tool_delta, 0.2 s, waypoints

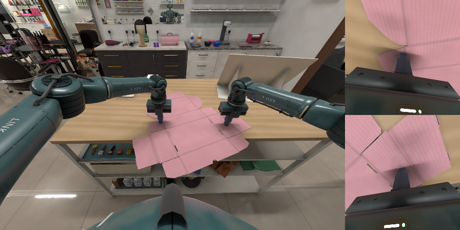R 275 441 442, 1 100 2, 100 -1 0, 0. L -61 441 460, 0 100 1, 100 0 -1, 0. Base. Head 0 41. Camera 1296, 0 66 75, 100 0 0

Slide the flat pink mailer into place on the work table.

R470496504500499500500 L515501503500506506500 B500500500 E499500
